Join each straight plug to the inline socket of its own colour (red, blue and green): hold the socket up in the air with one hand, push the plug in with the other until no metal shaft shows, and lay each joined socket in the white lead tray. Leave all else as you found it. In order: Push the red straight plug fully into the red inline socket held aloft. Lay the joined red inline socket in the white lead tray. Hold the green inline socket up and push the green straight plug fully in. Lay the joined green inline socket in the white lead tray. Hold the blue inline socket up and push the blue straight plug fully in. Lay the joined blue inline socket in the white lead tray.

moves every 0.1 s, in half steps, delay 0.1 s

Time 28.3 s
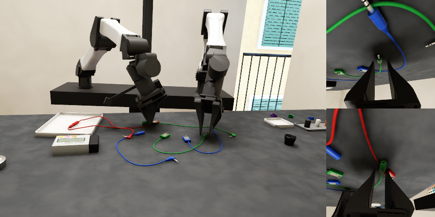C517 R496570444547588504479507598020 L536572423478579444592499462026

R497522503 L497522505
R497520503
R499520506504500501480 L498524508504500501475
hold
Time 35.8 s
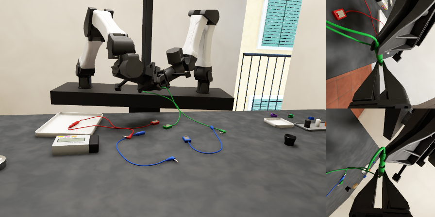C517 R503546474583535543500422563010 L489549476426539445462408487008

R474526521518502519500
hold
hold
R467532525523504524500 L569460439482462500500
R461538532528504529500 L584452426478452499500
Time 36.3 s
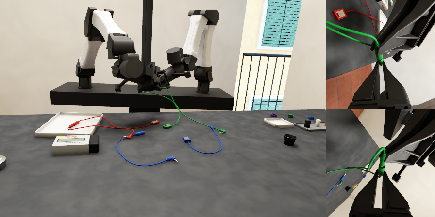C517 R503546474583535543500422563010 L489549476426539445462408487008

R454544538533506535500 L599446417473444500500
R446548542538506540500 L615438411471436499500
R439556549543506543500 L629432402467428498500
R431560555546506548500 L643426395466418498500
R426566560551508554500 L659420389462410497500
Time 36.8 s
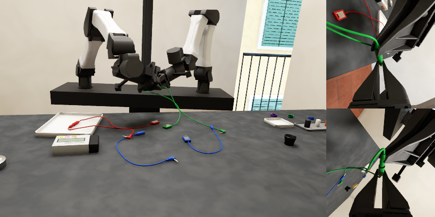C517 R502546474583535544500422562010 L490548475427538444462408487008

R420568565556508559500 L668416385459406498500
R420570567 L670414385459404498500
L670414385
hold
hold
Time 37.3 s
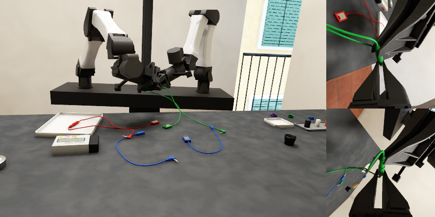C517 R502546475583535544500421562010 L490548475427538443462408486008

R430562557547506551500 L647422396464418497500
R441554547541506543500 L622434406469430499500
R452548538532506537500 L600444419473442500500
R462540528525506531500 L576454432479456501500
R472530520517504523500 L556464448484468500500
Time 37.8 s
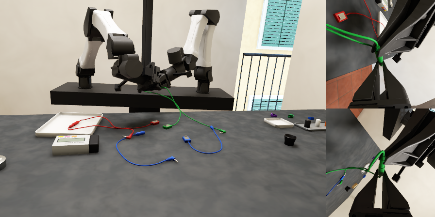C517 R503546474583534544500422562010 L490548475427539444462409487008

R482520514511502515500 L535474465489480502500
R492508506504502507500 L516484485493492502500
R502498499498500500500 L497492503500504502500
R507488496493498496500 L484500517503510503500
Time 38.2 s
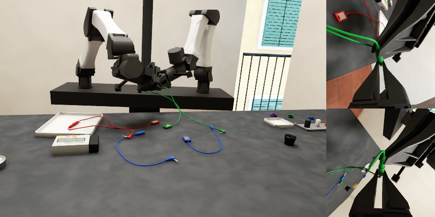C517 R503546474583534543499422563010 L489548476425539446462408487008

R513482491490498491500 L477506525505516503500
R513480489 L478506523505516503500
R511482490 L480506522506514501500
R505488495495500497500 L489502510501506502500
R500494498498500500500 L500496500500500502500
R500496500 L501496496498500501500
R501496502498500500500 L500496498
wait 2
R500496500 L498496500498500501513
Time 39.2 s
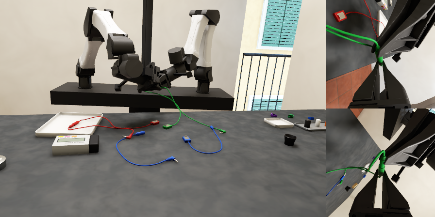C517 R503546474583534543499422563010 L489548476424538447462408487008

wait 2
L500498500500500500500
hold
L505496503
L508494508500500500500
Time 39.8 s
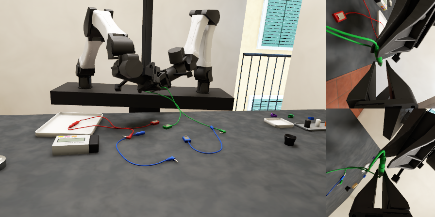C517 R503546474583534543499422563010 L489548476424538447463408487021

L518490519502500500500
R499496498 L529492524506496499500
R494502490495504505500 L540496520514490501500
R486508482493508513500 L550504506523480506500
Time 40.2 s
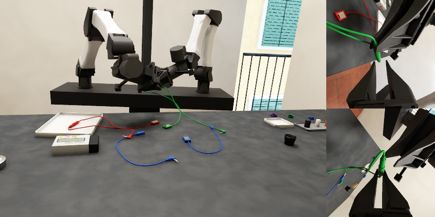C517 R503546474584534543499422563010 L492546479425538447463408486021

R470516464486518523500 L559512488535468509500
R450522444482528533500 L562518474544458513500
R431522428475536541500 L564516466548452516500
R420518416473542545500 L564506464547448520500
